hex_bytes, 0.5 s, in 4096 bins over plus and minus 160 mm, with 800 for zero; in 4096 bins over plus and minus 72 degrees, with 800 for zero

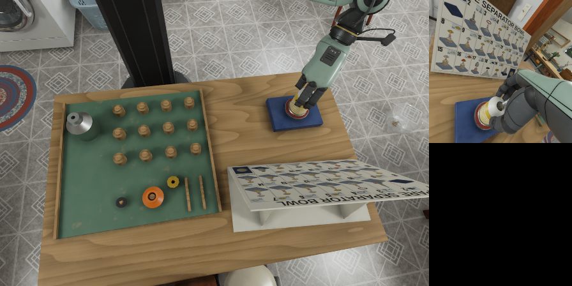R 318 579 377, 0 100 0, -56 0 -83, 49, tips 20 21 149, 32 89 150, 8 89 150, -13 52 67. Base. Camera 707, 6 94 35, 100 -6 0

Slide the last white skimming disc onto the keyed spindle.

7FE8078548018017E2B45800800800800800800800800800800800800800800800
